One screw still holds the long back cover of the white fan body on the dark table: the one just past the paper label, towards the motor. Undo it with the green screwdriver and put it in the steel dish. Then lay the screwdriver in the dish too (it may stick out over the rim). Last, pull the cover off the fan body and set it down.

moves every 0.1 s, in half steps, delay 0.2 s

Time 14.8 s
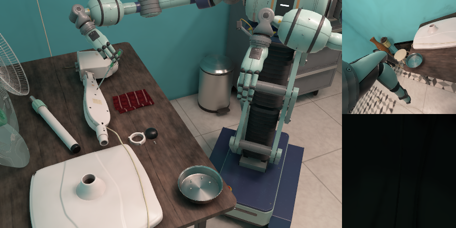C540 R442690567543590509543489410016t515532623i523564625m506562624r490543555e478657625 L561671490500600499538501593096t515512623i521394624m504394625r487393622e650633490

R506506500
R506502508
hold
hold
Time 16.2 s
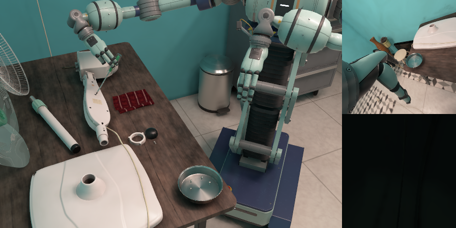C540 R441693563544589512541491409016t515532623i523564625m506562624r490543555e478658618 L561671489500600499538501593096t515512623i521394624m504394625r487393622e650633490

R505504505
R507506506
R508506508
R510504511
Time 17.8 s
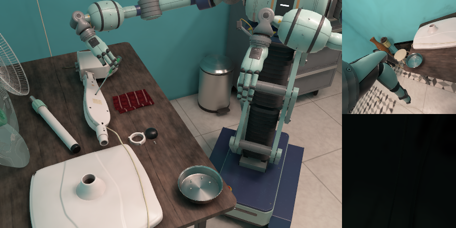C540 R441697566540591507544488411016t514532623i523564625m506562624r490543555e479659623 L561670490500600499538501593096t515512623i521394624m504394625r487393622e650633490

hold
Rt501517495i499490497m500492497
Rt500506499i500496499m500497499
Rt500499500i500501500m500501500
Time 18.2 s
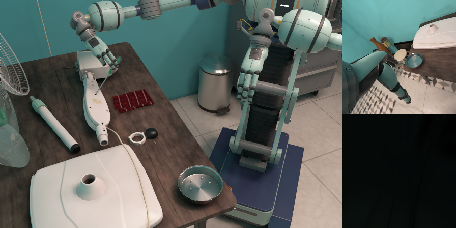C540 R441697566540591507544488411016t515532623i523564625m506562624r490543555e479660623 L561671489500600499538501593096t515512623i521394624m504394625r487393622e650633490

hold
Rt500500499i500501500m500502500
Ri500501500
Rt500497500i500503500m500503500
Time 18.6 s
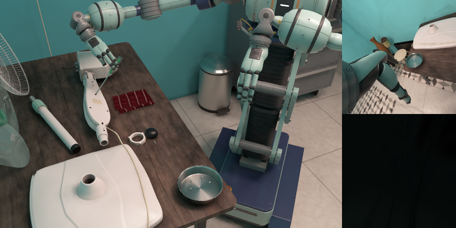C540 R441697566540591507544488411019t515530623i524565625m506563624r490543555e479660623 L561671489500600499538501593096t515512623i521394624m504394625r487393622e650633490

Rt500493501i500506500m500507501r500499503
Rt500489501i500509500m500510501r500497506
Rr500497507
Rm500505500r500498506
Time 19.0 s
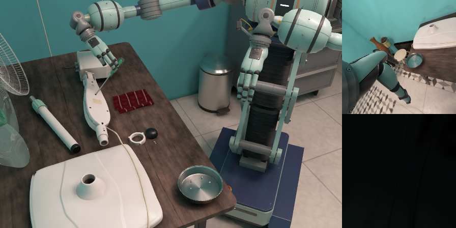C540 R441697566540591507544488411028t515526624i524570625m506568625r490542557e479660623 L561671489500600499538501593096t515512623i521394624m504394625r487393622e650633490

Ri500501500r500500505
hold
hold
Rt500499500r500500501
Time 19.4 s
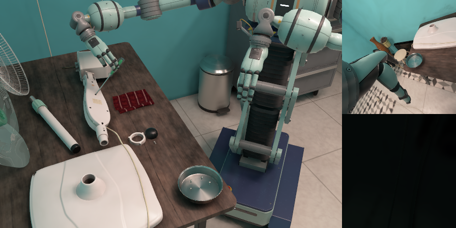C540 R441697566540591507544488411041t515519624i524575625m506575625r490540565e479660623 L561671489500600499538501593096t515512623i521394624m504394625r487393622e650633490

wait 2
R509494506
R508488508
R508478510
R509466513
R510452515
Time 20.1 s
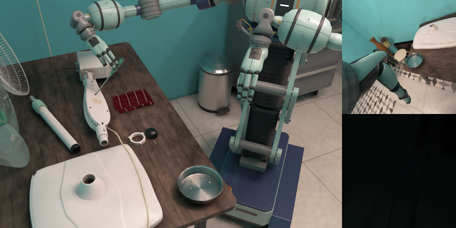C540 R441696566540591507544488411042t515519624i524575625m506575625r490540566e479659624 L561671489500600499538501593096t515512623i521394624m504394625r487393622e650633490

R512440518e494474498
R513422522
R512412524498502499500
R513440520493506496500e499496496
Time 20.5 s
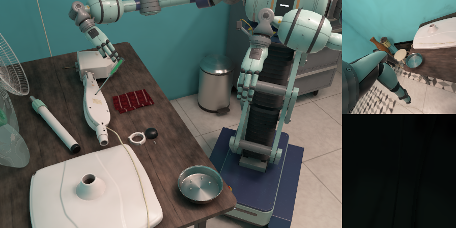C540 R442686568540591507544488411042t515519624i524575625m506575625r490540566e478654627 L561671489500600499538501593096t515512623i521394624m504394625r487393622e650633490

R516474517486510490500
R517494515485512488500
R514494516483512487500
R517492515483512487500e507518514
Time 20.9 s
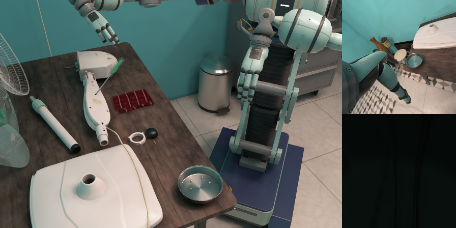C540 R443672570543590501540482410042t515519624i524575625m506575625r490540566e478650633 L561670489500600499538501593096t515512623i521394624m504394625r487393622e650633490

R521492514483512487500e508536510
R522494512483514487500e512548511
R520490511481516487500e512548511
R520486511479516486500e513544512
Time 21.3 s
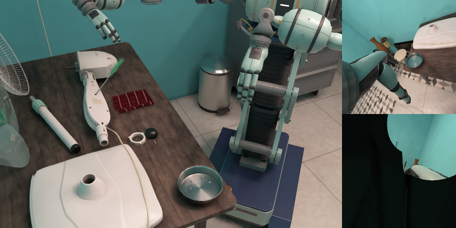C540 R445670571550585486530468410042t515519624i524575625m506575625r490540566e480651640 L561670489500600499538501593096t515512623i521394624m504394625r487393622e650633490

R518486511479514486500
R516486510479514486500
R516486508472518480500
R524486512460528471500e544594505
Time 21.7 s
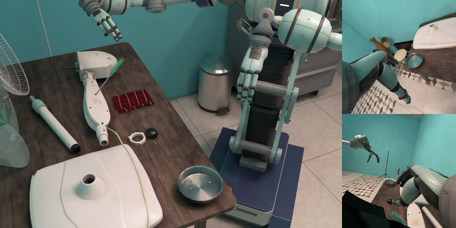C540 R448668572556577468516453413042t515519624i524575625m506575625r490540566e485663645 L561670489500600499538501593096t515512623i521394624m504394625r487393622e650633490

R529488516451536465500e567620505
R530490518448538463500
R529492516446538463500e590608495
R528500511446538461500e600604481
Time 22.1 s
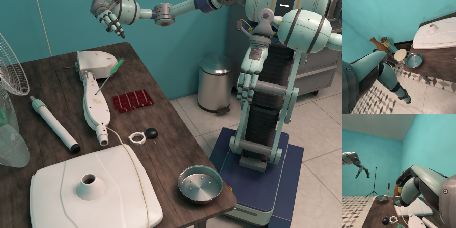C540 R452665573558553438488431429042t515518624i524575625m506575625r490540566e496683649 L561671489500600499538501593096t515512623i521394624m504394625r487393622e650633490

R527508507448538462500e608602458
R526514505448538463500e617596433
R524516502448538463500e622584414
R525522500446540463500e625570403
